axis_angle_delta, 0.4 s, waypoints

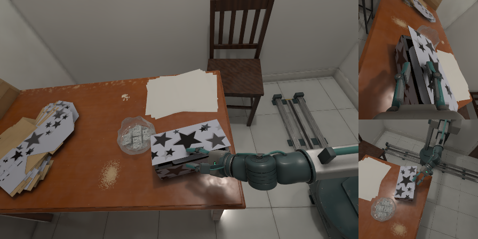R 919 -79 143, 79 -42 -46, -10 -82 57, 38. Camera 891 168 714, 9 -58 -81, -99 2 -13

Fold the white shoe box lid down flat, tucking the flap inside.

position: -0.3 -0.2 -0.6; rotation: 0.78 0.59 -0.22 0.1
